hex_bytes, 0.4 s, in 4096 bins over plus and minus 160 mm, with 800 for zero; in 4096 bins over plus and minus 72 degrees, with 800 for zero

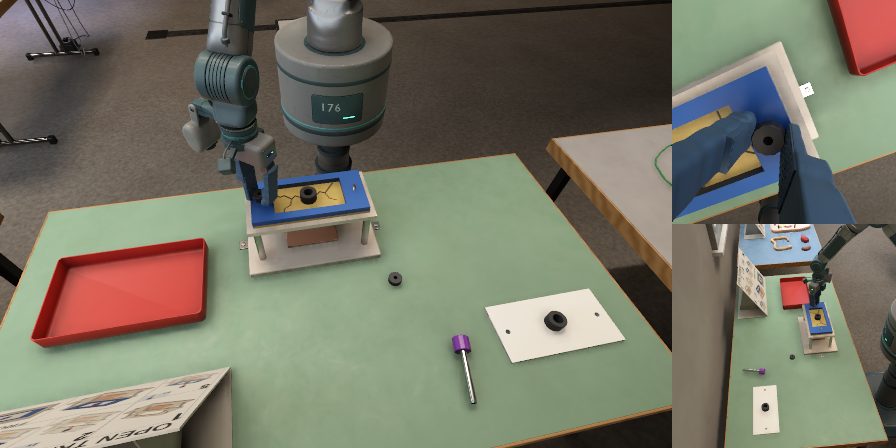R -165 535 526, 0 100 -1, -87 0 49, 28. Base. Camera 695, 1 77 64, 100 -1 0

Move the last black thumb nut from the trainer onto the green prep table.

7777E97F87F9804C53934800800800
